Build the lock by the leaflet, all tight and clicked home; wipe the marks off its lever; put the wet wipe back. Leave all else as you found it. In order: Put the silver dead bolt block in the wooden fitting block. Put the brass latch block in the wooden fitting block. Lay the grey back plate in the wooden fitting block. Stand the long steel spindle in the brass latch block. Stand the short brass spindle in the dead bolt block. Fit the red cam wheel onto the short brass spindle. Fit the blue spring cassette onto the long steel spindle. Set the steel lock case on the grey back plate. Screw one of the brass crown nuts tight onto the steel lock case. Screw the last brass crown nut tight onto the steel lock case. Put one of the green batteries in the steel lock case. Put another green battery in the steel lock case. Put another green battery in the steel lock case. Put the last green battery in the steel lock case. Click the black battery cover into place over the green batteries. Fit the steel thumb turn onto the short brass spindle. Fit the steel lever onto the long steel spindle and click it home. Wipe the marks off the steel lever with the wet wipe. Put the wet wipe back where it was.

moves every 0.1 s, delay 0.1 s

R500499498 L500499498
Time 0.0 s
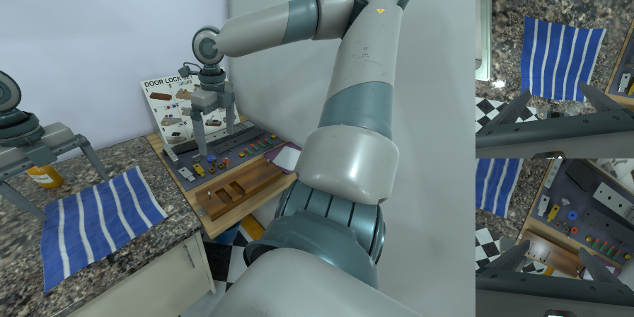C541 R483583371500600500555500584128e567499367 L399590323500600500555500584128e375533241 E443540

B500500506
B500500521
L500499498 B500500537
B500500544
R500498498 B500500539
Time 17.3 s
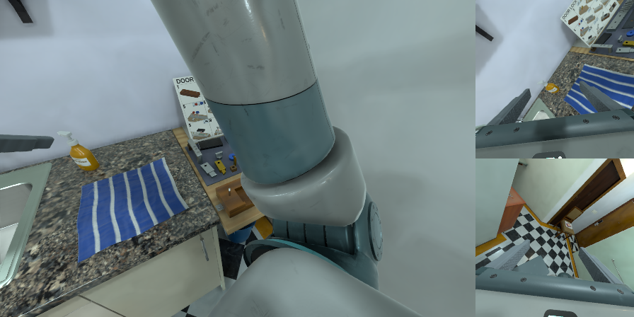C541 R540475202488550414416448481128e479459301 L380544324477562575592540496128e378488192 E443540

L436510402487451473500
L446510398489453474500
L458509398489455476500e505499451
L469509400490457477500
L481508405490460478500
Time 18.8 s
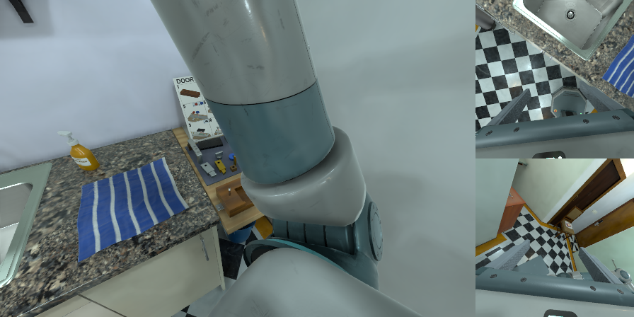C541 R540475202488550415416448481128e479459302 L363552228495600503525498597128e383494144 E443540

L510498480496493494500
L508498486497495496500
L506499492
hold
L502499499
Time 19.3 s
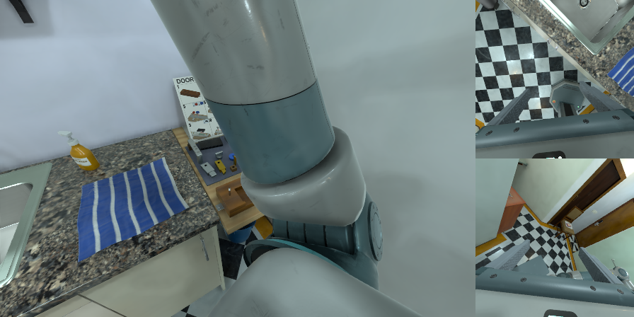C541 R540475202488550415416448481128e479459302 L365552223500600500520500598128e383495141 E443540

hold
hold
hold
hold
L502498501
L503498501
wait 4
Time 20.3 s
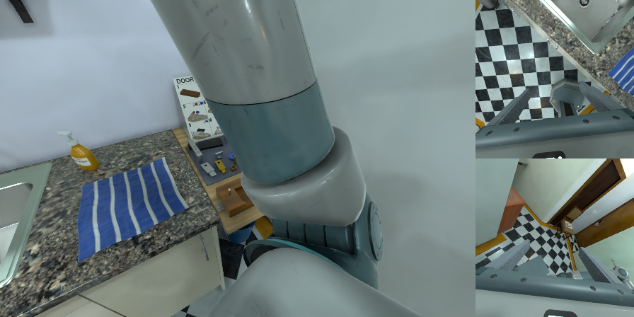C541 R540475202488550415416448481128e479459302 L365551223500600500520500598128e383494141 E443540

R502501501 L502500500
R502506501e497508498 L502505500e499508500
R502513501e497515498 L502512500e499515500
R502521500e497523498 L501520500e499523501
R502528500e498527500 L501527500e499527500
R502532500e498529501 L501532501e498530500
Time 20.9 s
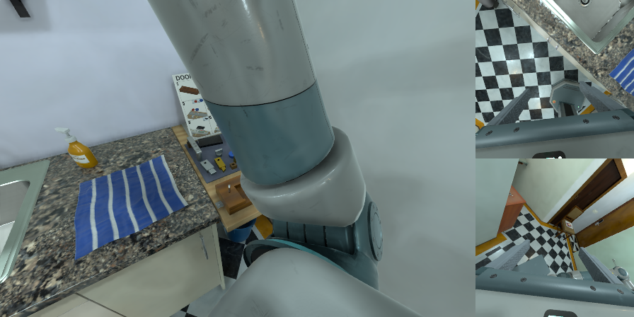C541 R540476202488551415416448481128e478458301 L365552223500600500520500598128e383494141 E443540

R502533501e498529502 L502532501e498530500
R502530501e498528501 L502529501e499529500
R502526500e498528501 L502525500e500527500
R502527500e498528500 L502526500e499528500
R502525500e499528500 L502524500e500527501
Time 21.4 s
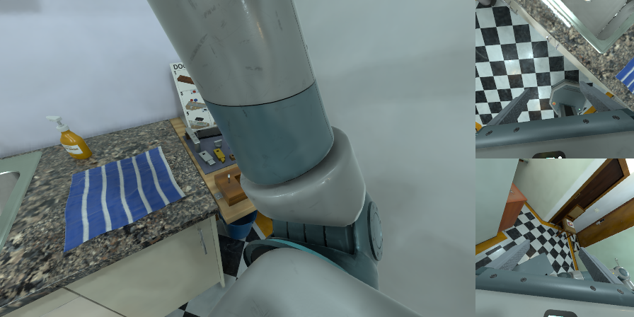C541 R540477202488550415416448481128e478460301 L365553223500600500520500598128e383495141 E443540

R502527500e498528501 L502526500e499528501
R502526501e499528501 L501525501e500527501
R502527501e499528501 L501526501e499527501
R502526501e498528500 L501526501e500527501
R502527500e498528500 L502526500e500527500
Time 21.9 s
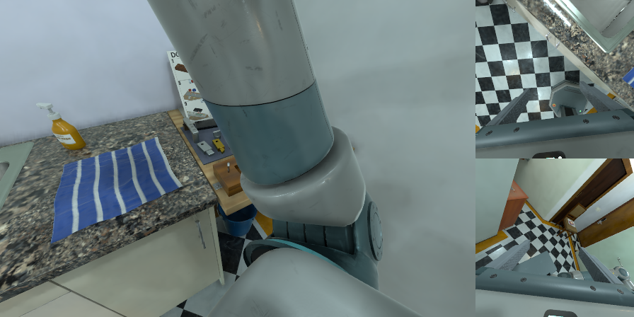C541 R540477202488550415416448481128e478460301 L365553223500600500520500598128e383495141 E443540

R502526500e498528500 L502525500e500527500
R502523500e499527500 L502522500e500526501
R502517500e500524500 L502516500e501522501
Le501513501
hold
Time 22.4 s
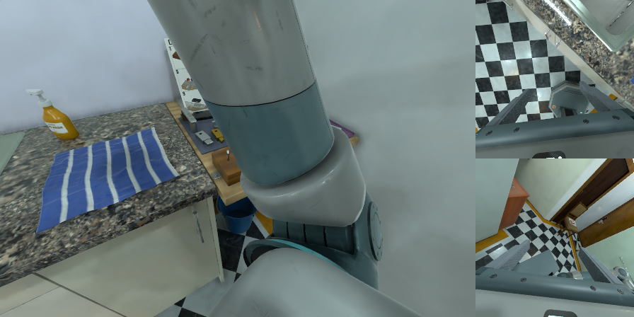C541 R540475202488550415416448481128e478459301 L365551223500600500520500598128e383495141 E443540

hold
hold
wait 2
B500498497
B500494490
B501487480
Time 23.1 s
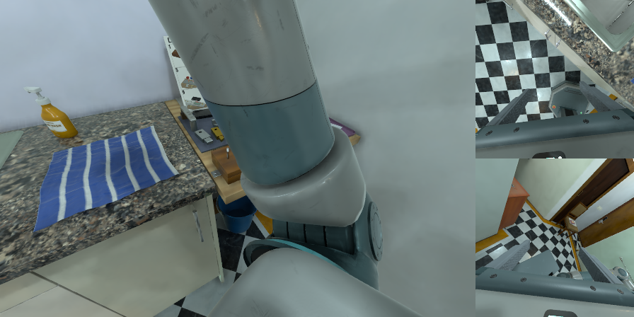C541 R540475202488551415416448481128e479459302 L365551223500600500520500598128e384495142 E443540

L502499503500500500500 B501479469
B501471458
B501465448
B501460440
B501456433
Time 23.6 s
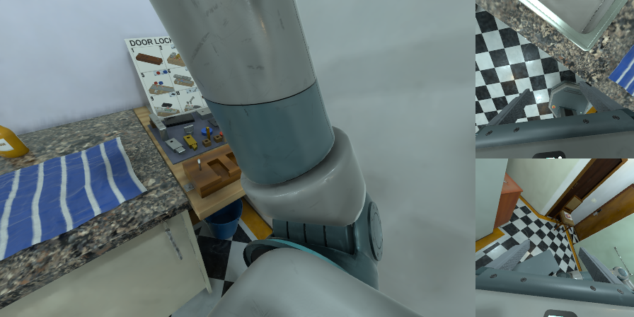C541 R540475202488550415416448481128e482459304 L365551223500600500520500598128e383495146 E443540

B500452427
B500450422
B500448419
B500447418
B500446419
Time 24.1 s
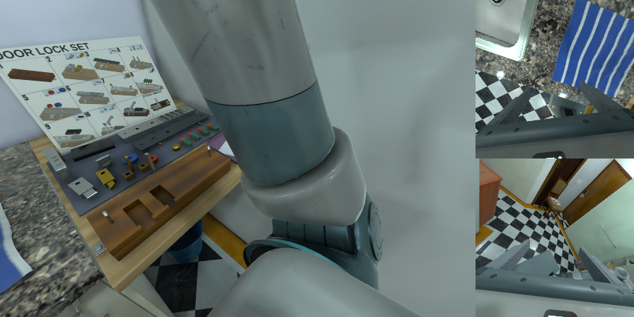C541 R540475202488550415416448481128e479459301 L365551223500600500520500598128e383495141 E443540

B500448421
B501450424
B501454429
L501499499 B501458436
B500463444
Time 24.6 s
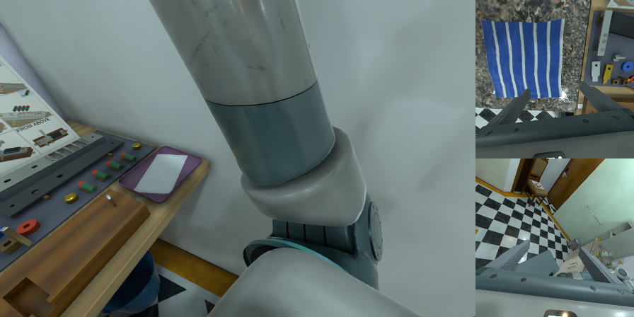C541 R540475202488550414416448481128e478459300 L365551223500600500520500598128e383495140 E443540

B501469452
B501475462
B501482472
B500489484
hold
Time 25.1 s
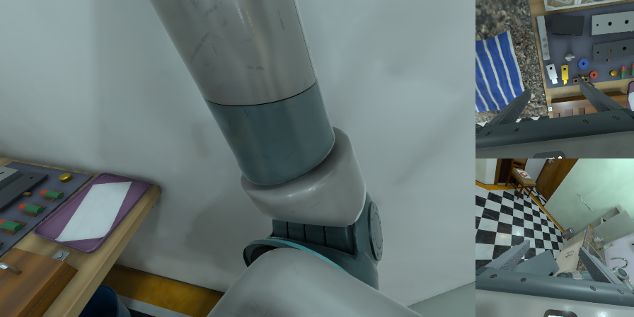C541 R540475202488550414417448482128e478459300 L365551223500600499520501598128e383495140 E443540

hold
hold
hold
hold
hold
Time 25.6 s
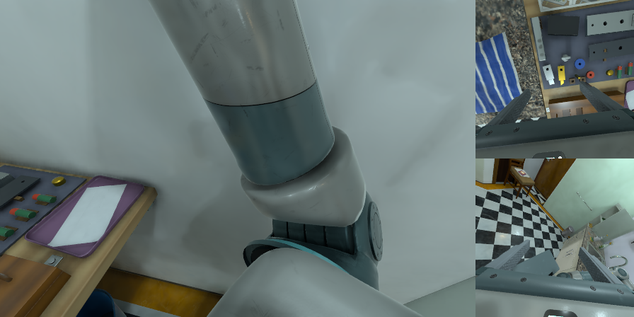C541 R540475202488551415416448481128e478459301 L365551223500600500520500598128e383495141 E443540

hold
R502500500
hold
hold
hold
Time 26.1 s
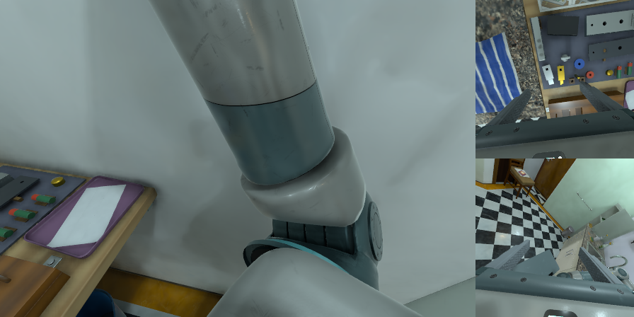C541 R540475202488550415416448481128e478459301 L365551223500600500520500598128e383495141 E443540

E503500
E519500
E545499
E578499
E609498
E635498
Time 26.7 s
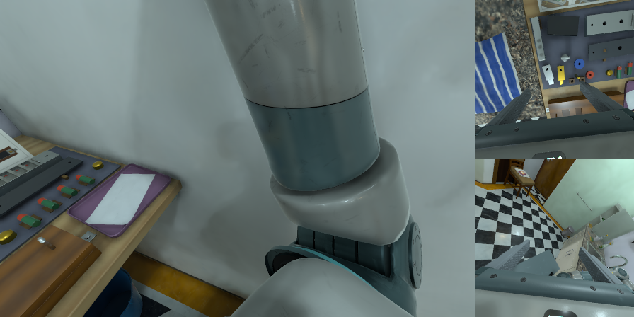C540 R528475190460550423415448510128e503459304 L370551268500600500551500586128e360495184 E462540

E652497
E659497
E655497
E641497
E618498
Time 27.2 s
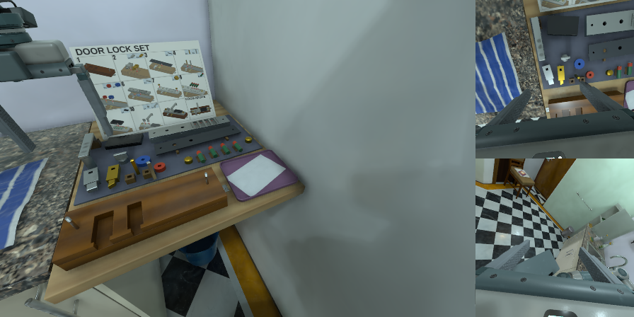C540 R490476181417550475448448568128e554460279 L436552349500600500597500523128e369495298 E508539

E587499
E553499
hold
hold
hold
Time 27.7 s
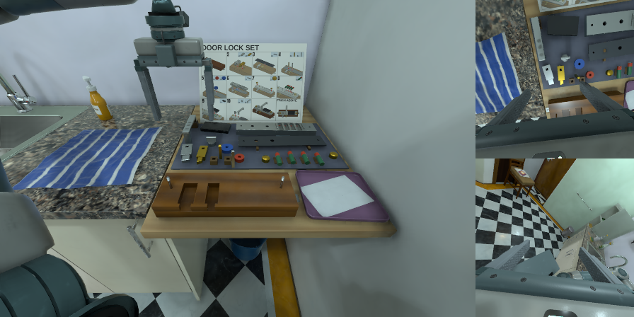C539 R478476185414550496466448579128e564460264 L466552361500600500600500499128e389495328 E522539

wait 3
L500498500
L497499502500498500500
L491504510500493500500
L485513516500489500460
L485525517500489500460
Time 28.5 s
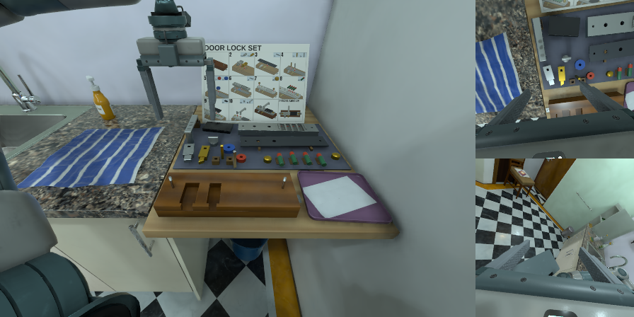C539 R478476185414550496466448579128e564460264 L464553364500600500600500505120e387497328 E522539

L488536513500492500460
L494542507501495500460e491526511
L498544502501498500460e492527512
L500541499501499500460
L501536498500500500460
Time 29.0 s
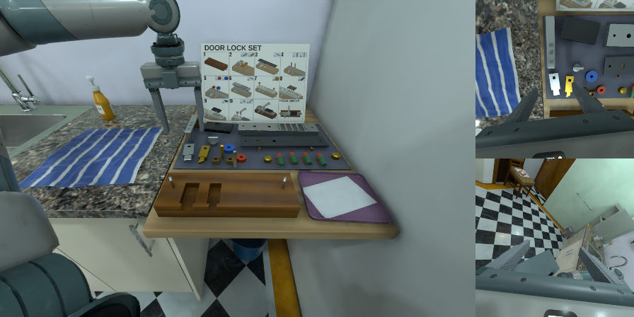C539 R478476185414551496466448579128e564460264 L461570367500600500599500513061e384507332 E522539

L500526498500500500481
L500516499
hold
hold
hold
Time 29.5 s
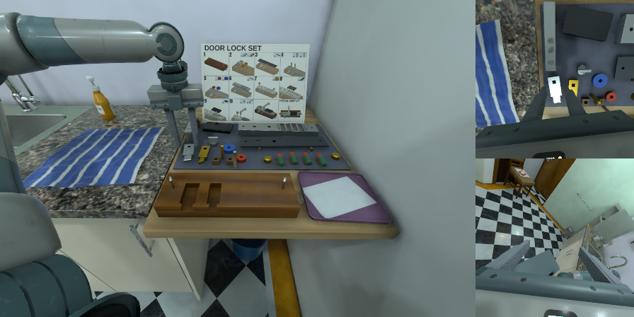C539 R478476185414550496466448579128e564460264 L460578367500600500599500513042e383510333 E522539

L501499499
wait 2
L501502499
L501505499
L501510499500501500500
L500512499
L500510498
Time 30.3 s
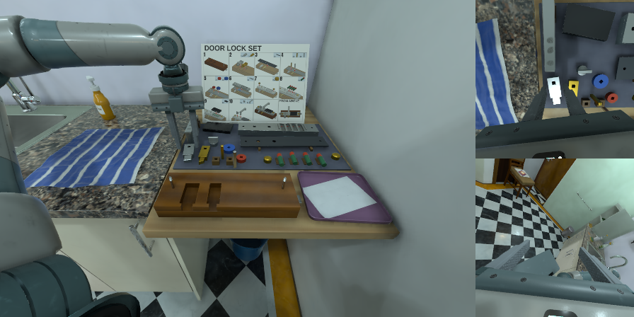C539 R478476185414550496466448579128e564460264 L461581367500600500599500512042e383512334 E522539

L500505498501500500477
hold
L501499499
hold
hold
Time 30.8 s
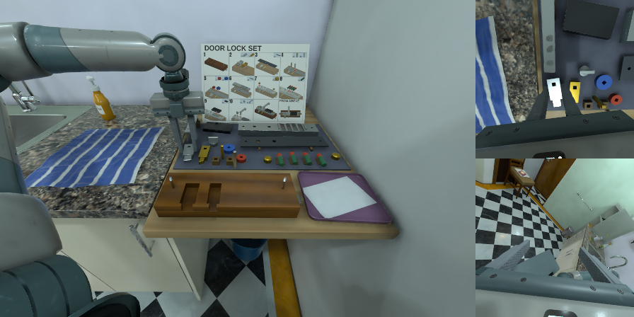C539 R478476185414550496466448579128e564460264 L461582367500600500599500512031e383512334 E522539

L501495499
L501489497
L502476491500501500500
L505465482e502483492
L509459465500503500500e502478488
L513461449500504501500e502475486
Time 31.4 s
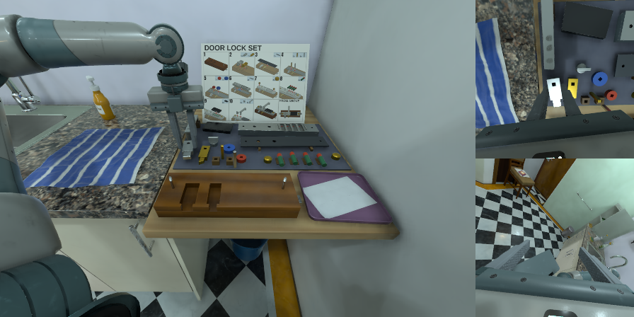C539 R478476185414551496466448579128e564460264 L461575364500600500599500511032e383508331 E522539

L516472435500505501500e502478487
L517484428499505500500e504480489
L518494424499506500500e506480491
L518499425499506500500e510479492
L516504433499505500500e513480494
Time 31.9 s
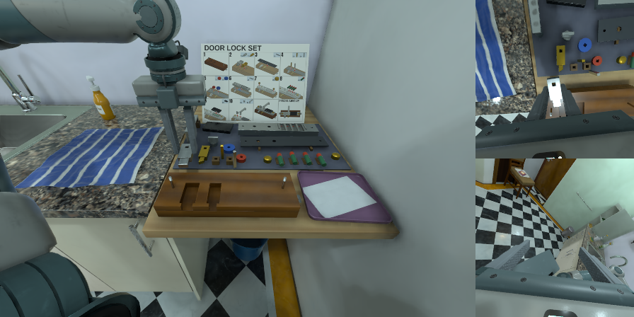C539 R478476185414550496466448579128e564460264 L468566337500600501600500504032e385498327 E522539

L513509444499504500500e513483497
L509514462
L506516477
L503513490
L502508496
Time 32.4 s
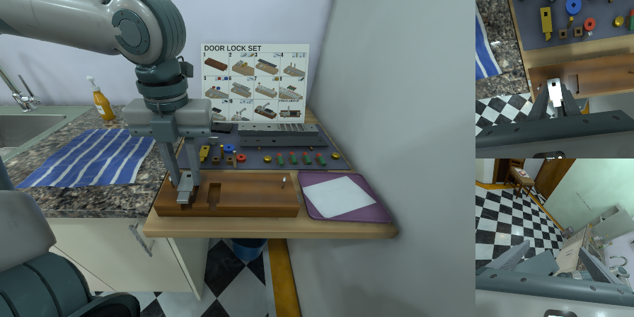C539 R478476185414550496466448579128e564460264 L472571319500600501600500499032e389494327 E522539

hold
hold
hold
hold
hold
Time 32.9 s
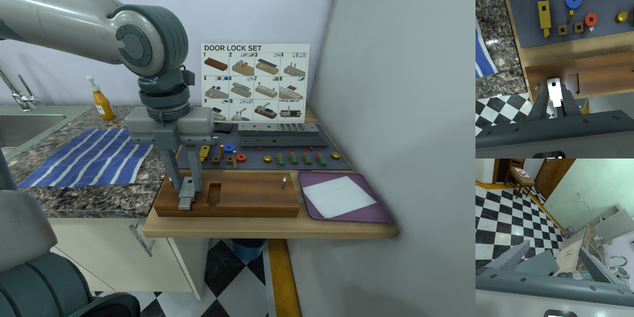C539 R478476185414550496466448579128e564460264 L472572319500600500600500499032e389494327 E522539

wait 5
L500499498
L500501498499501500500
L500502498
L500504499
L500504499
L500505499
L501504499
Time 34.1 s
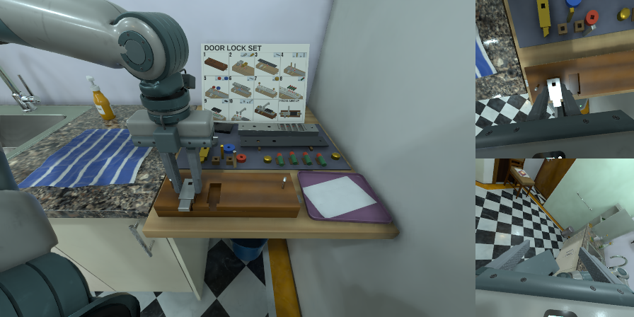C539 R478476185414550496466448579128e564460264 L472574319500600499600500499032e389495328 E522539

L501504499
L501504499
L500505498
L500504498
hold
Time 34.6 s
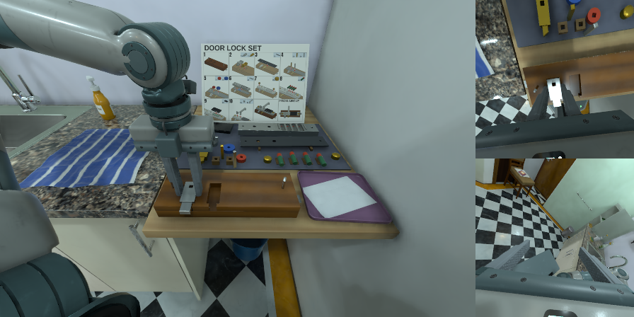C539 R478476185414550496466448579128e564460264 L472576319500600500600500499032e389496329 E522539

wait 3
L500499498
hold
L500499498500500500510
L500499499500500500509
L501499499
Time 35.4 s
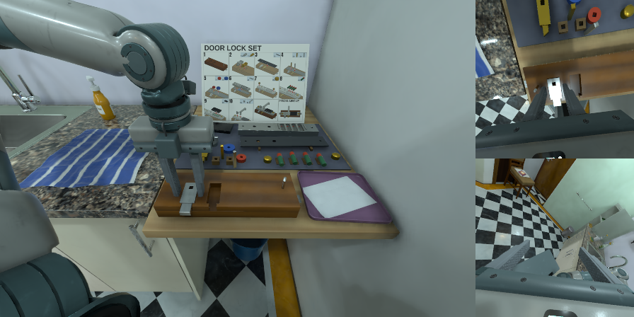C539 R478476185414551496466448579128e564460264 L472576319500600500600500499041e389496329 E522539

hold
L501498499
L501495498
L500489498
L500479498
L500472499e496491489
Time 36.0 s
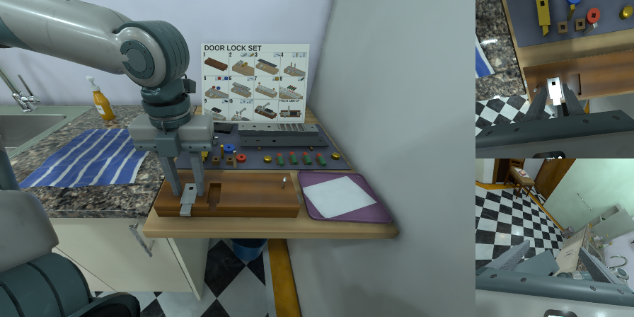C539 R478476185414550496466448579128e564460264 L472574319500600500600500499041e389495328 E522539

L501474500
L501481503
L501490514
L501495529500501500500
L501499547
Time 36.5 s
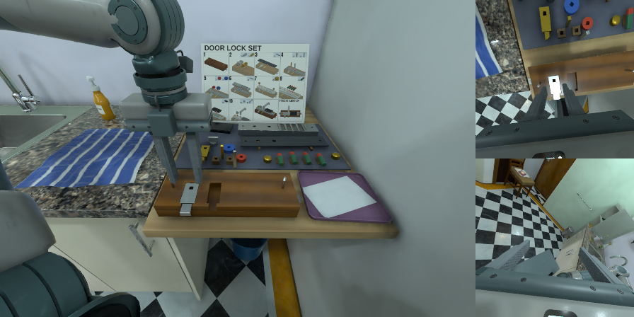C539 R478476185414550496466448579128e564460264 L472566322500600500600500498041e388494326 E522539

L502500561500502500500e503515515
L502502571501502500500e507515517
L502505574501503500500e510514518
L502513571e512515519
L501522564502502501500
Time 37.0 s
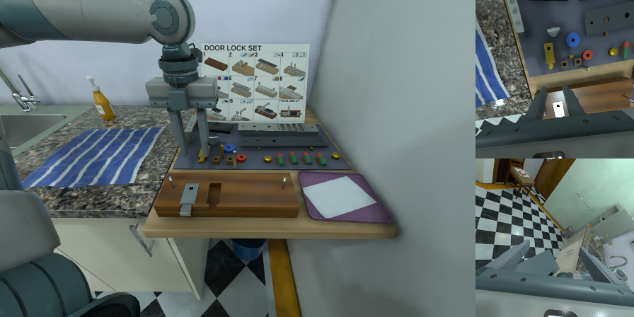C539 R478476185414550496466448579128e564460264 L473568351501600498600499495041e390501333 E522539

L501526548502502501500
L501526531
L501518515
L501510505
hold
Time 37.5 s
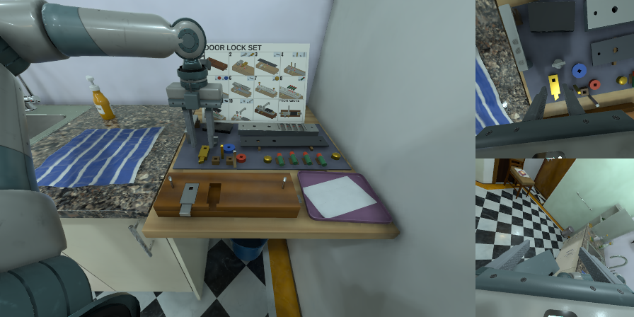C539 R478476185414551496466448579128e564460264 L473577364500600499600500493041e393506338 E522539

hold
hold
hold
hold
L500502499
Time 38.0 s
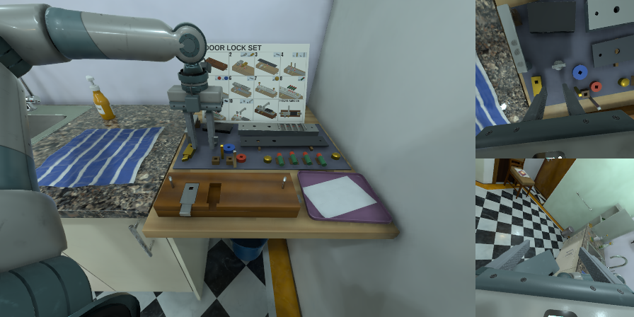C539 R478476185414550496466448579128e564460264 L473578365500600500600500493041e393506338 E522539

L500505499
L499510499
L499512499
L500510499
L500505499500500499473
